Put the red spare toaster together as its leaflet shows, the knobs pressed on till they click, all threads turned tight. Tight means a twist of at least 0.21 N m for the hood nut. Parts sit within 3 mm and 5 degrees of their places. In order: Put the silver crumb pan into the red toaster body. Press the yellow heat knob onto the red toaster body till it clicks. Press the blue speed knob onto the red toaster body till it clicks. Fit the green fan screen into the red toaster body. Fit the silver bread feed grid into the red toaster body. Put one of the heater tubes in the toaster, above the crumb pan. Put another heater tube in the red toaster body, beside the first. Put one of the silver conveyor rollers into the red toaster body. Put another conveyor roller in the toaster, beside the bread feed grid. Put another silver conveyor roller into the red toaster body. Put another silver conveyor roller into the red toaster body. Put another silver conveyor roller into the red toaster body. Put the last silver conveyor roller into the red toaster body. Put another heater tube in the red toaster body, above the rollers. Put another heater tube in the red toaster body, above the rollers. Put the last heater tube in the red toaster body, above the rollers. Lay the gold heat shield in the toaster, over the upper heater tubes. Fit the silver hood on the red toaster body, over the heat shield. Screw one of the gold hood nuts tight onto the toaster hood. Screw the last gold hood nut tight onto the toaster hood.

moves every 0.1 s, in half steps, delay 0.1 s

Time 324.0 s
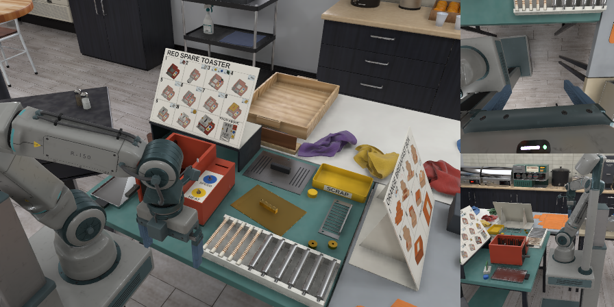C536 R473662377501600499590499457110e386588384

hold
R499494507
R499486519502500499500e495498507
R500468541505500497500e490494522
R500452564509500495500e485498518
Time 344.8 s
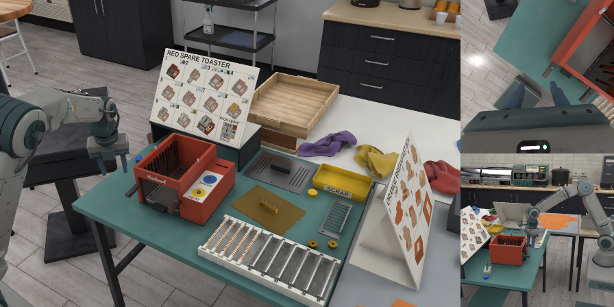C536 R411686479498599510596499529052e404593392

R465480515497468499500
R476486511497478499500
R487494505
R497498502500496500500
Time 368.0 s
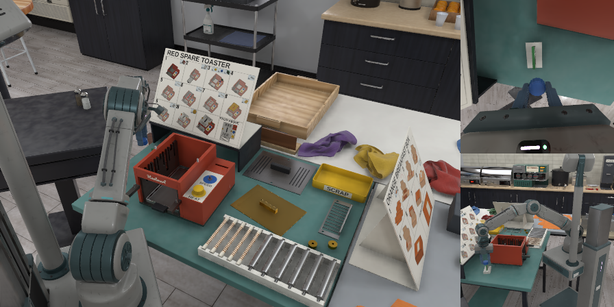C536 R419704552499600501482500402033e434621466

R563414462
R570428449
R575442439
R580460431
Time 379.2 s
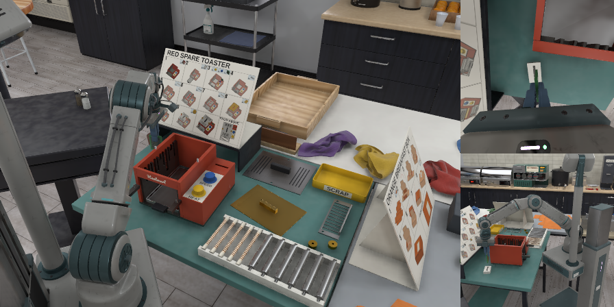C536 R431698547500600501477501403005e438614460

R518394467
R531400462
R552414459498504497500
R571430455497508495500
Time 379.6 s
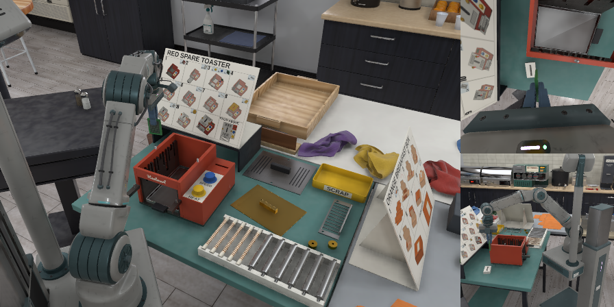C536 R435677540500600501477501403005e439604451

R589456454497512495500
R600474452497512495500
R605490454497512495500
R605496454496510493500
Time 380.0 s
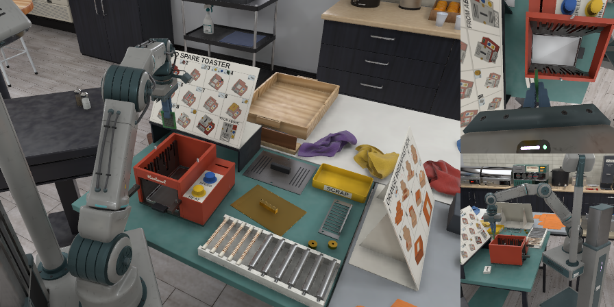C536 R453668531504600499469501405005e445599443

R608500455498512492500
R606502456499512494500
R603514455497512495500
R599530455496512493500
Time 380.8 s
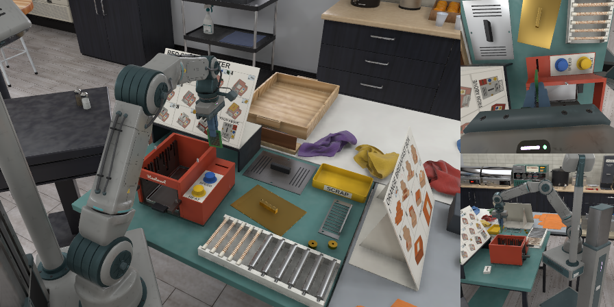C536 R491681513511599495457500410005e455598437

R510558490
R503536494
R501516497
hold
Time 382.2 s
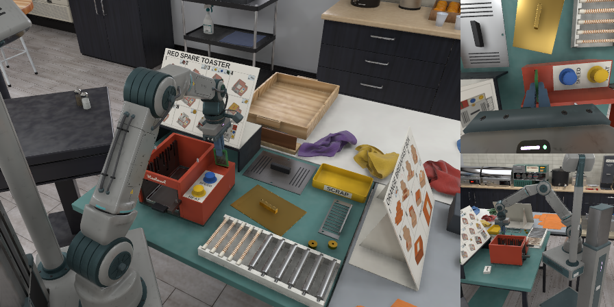C536 R494694511511599496457501410005e457600439

R501504502
R501504502
R502504503
R503504505
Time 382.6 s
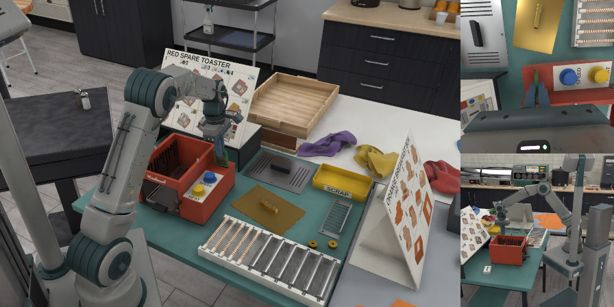C536 R494694512511599495457500410005e458600439

hold
hold
R497502499
R496500500
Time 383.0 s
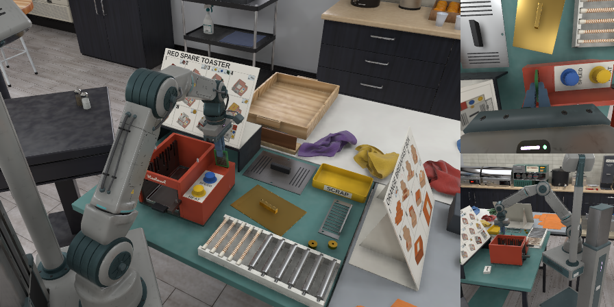C536 R494695512511599495457501410005e458600439

R496502500502500503500
R498502501504500507500
R503504498504500511500
R503506498504500511500
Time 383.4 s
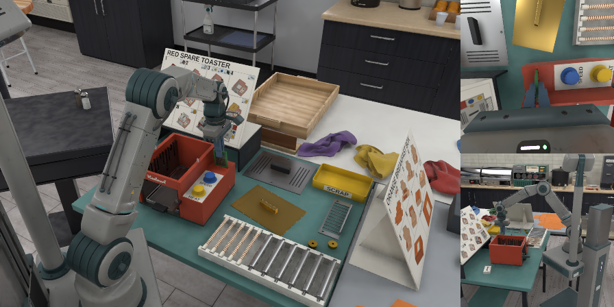C536 R494695512507600497456501410005e459600439

R505508497506500510500
R505508497506500510500
hold
hold
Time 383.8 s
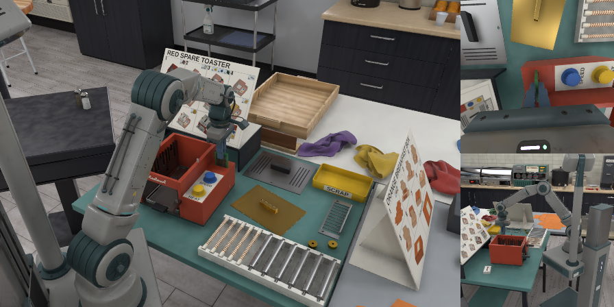C536 R495697512500600501456501410005e462601437

hold
hold
R500506500
R500516500
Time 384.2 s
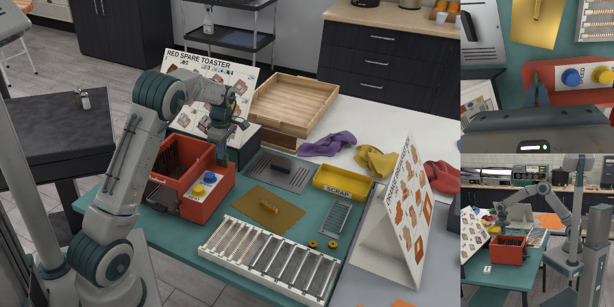C536 R494697512500600501456501410005e462601437

R500526500
R500530500
R500524500
R500516500500500500517
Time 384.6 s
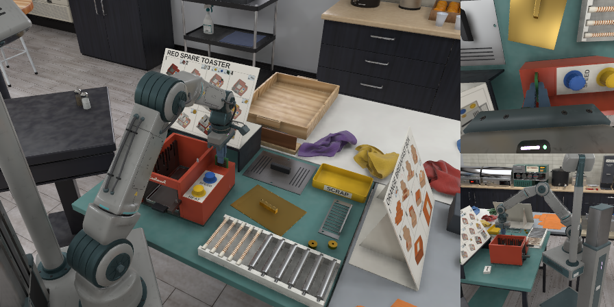C536 R494702512500600500456500410005e463602439

R500508500
hold
hold
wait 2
R502486499
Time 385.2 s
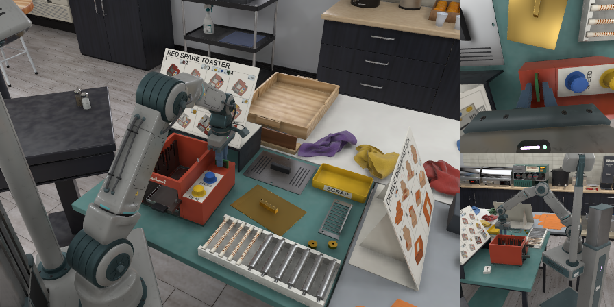C536 R494703512500600500456500410022e463603440

R503472498500498500500
R513462495500494500500
R528464489499488498500
R556476477498478497500
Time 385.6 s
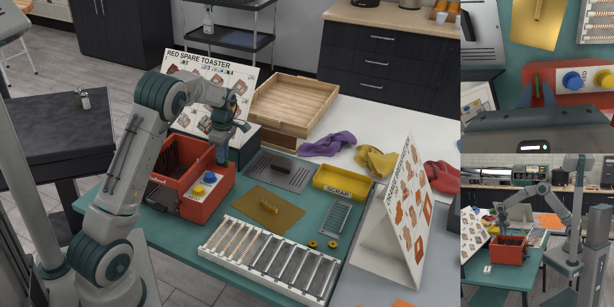C536 R497697511501600500460501408022e463601437

R579490469500470496508
R594498463500464496500
R596500462500462496500
R597500463499462494500
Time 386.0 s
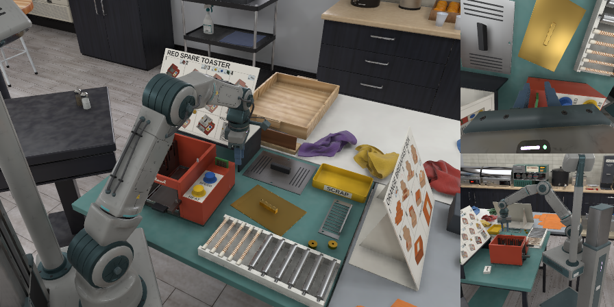C536 R514696504504600500483501401030e470602433

R597502463499462494500
R597506463500462496500
R597508463500462496500
R595512464501464495500
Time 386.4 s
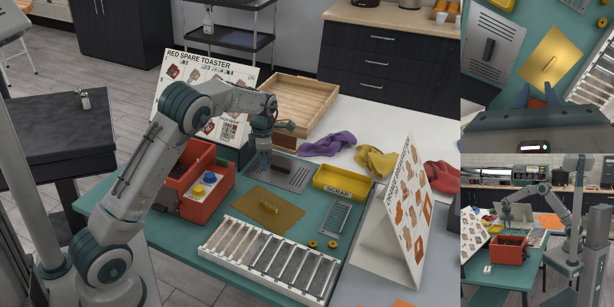C536 R534697496507600501510500400030e480606430

R593518465501464495500
R591522466501462495500
R590526467503462494500
R588532468503462494500
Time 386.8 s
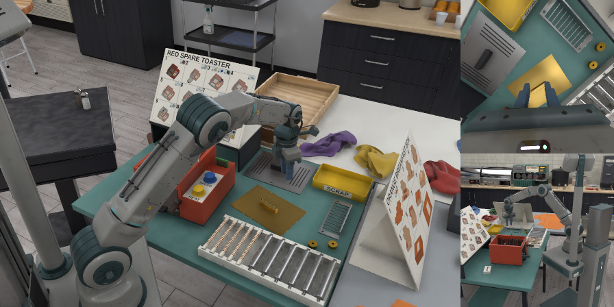C536 R553701489510599504536501407030e490612426

R587536467503462494500
R588542468503462494500e559552473
R587544467503462494500
R585546468504462495500
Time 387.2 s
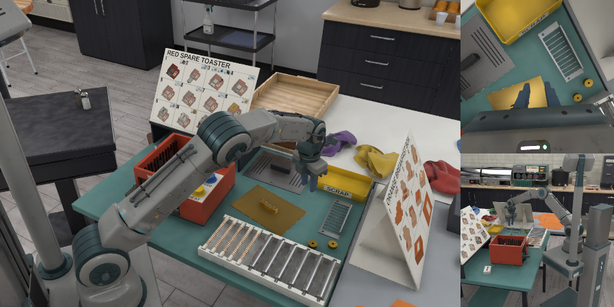C536 R571709482512599509559500419030e501623421

R584546470504462495500
R584548470504462495500
R583548469504464495500
R576542473504466495500
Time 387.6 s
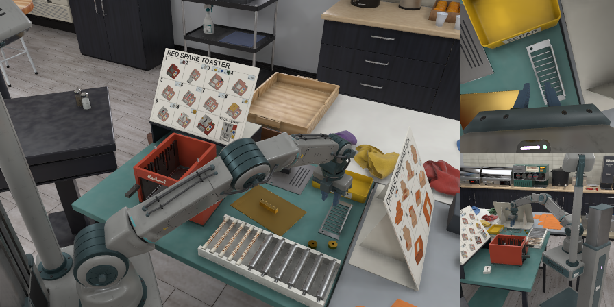C536 R588719476512598515578500438030e512638417

R565536477503470498500
R547526485503480498500
R529518490502488499500
R513506495501494497500
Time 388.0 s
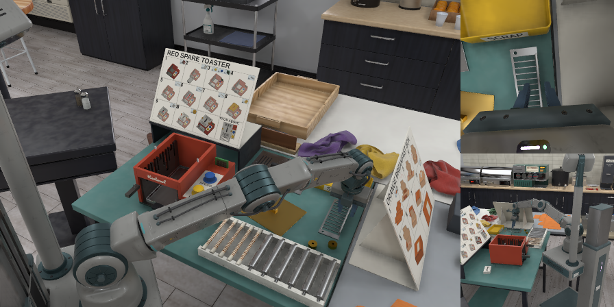C536 R598725472510598519587501451030e517653417

hold
hold
hold
hold
R497510499
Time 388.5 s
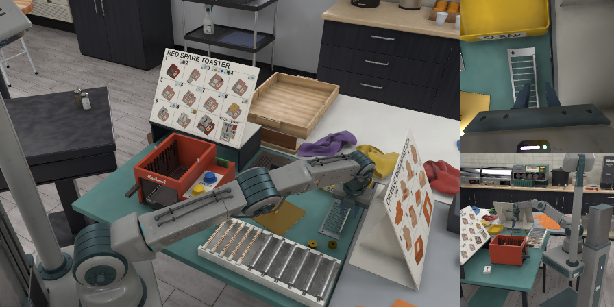C536 R599725472510598519588500452030e517653417

R495518499
R496524498
R500522500
R500522500
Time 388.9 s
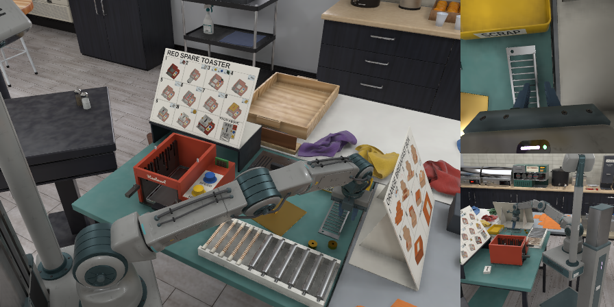C536 R598728472511598519588500452030e518654417

R500518500
R500510500
hold
hold
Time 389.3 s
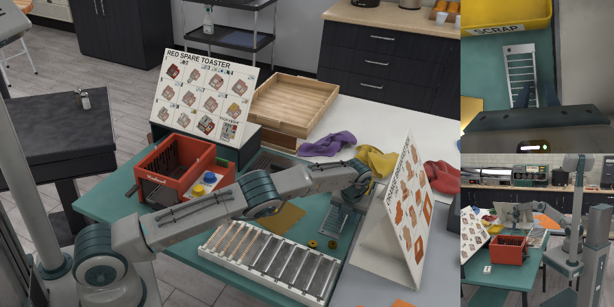C536 R598732472510598519588500452030e518655417

R500500500500500500470
hold
hold
hold
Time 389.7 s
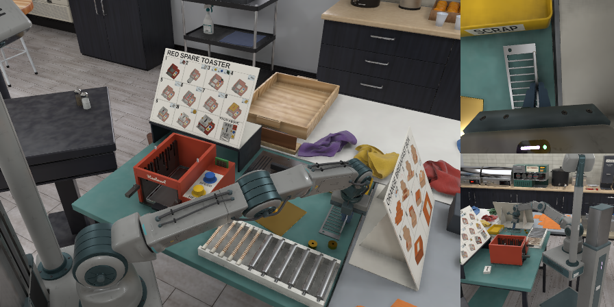C536 R598732472510598519588500452005e518655417

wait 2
R497486499
R495470499
R473456493500506500500
R448452486500514500500
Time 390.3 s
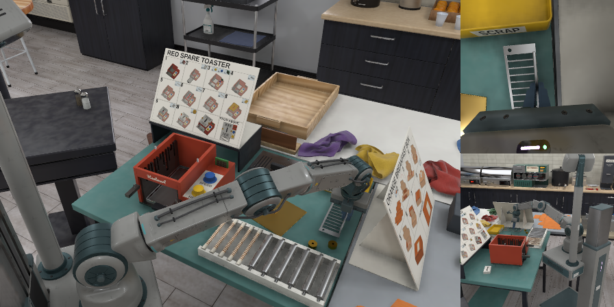C536 R596727472511598518587500451005e517649415

R420448477500520500500
R406448473501524502500
R400450470499526503500
R400452470499526503500e433394471
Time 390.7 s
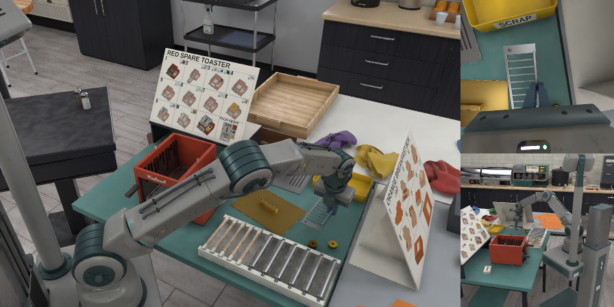C536 R579717467514598517578500437005e506623408

R398450471499526503500e427402477
R398450471498526501500e421410483
R399450472498526501500
R399450472499524503500
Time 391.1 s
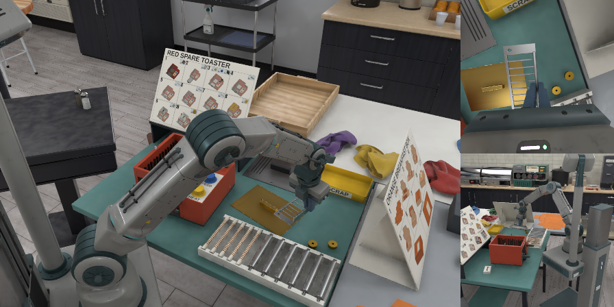C536 R558707461517598514565500424005e490604404

R401450471499524503500
R399450472498526501500
R399450472498526501500
R399450472501526502500
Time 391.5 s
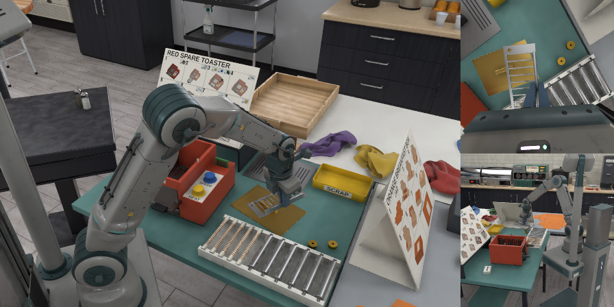C536 R538697455519598511551500414005e470591401

R399450472501526502500
R398454475499526503500
R396458479498526501500
R392464481498528501500
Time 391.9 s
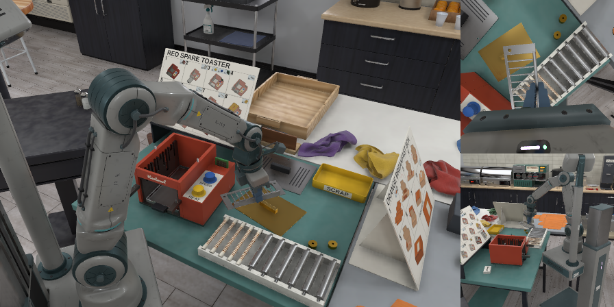C536 R517687450520598508534500406005e448583397

R390468485500528500500
R387474488499528503500
R388484493499530503500
R386492498499530503500
